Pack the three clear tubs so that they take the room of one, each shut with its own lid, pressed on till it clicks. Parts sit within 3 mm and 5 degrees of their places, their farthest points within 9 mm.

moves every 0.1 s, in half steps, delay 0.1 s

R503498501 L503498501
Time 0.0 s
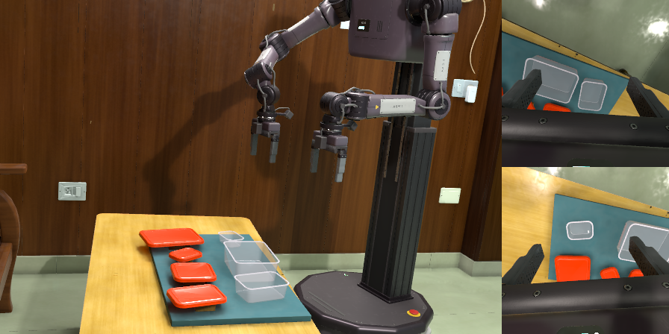C512 R520605767500600500553500415110e524512837 L566600699500600500553500415110e649542737

B501503499
B505509495
L502500499 B511518490
B517528486
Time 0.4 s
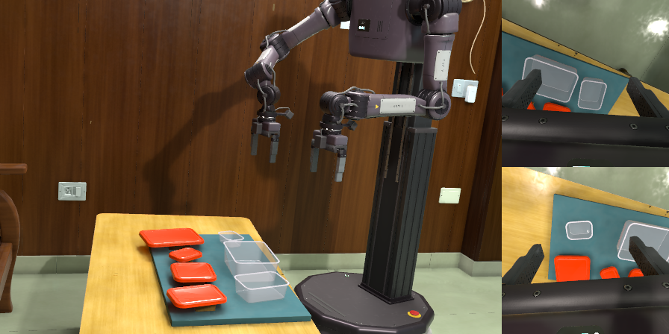C512 R520605766500600500552500415110e525512836 L566600698500600500552500415110e649542735

R500500493 B521536482
B525543478
B529548475
B531552473
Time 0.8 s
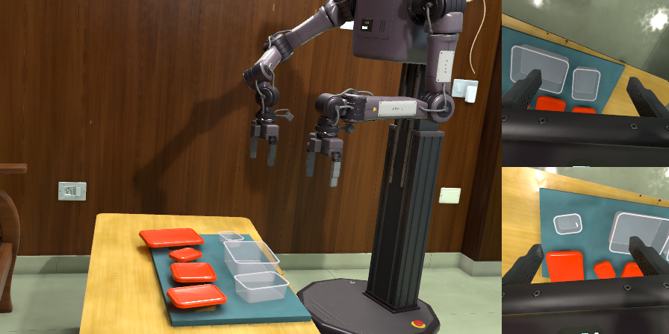C512 R519605752500600500547500412110e527512824 L560600681500600500547500412110e646542716

B533554471
B534555470
L502500499 B534555470
B532554472
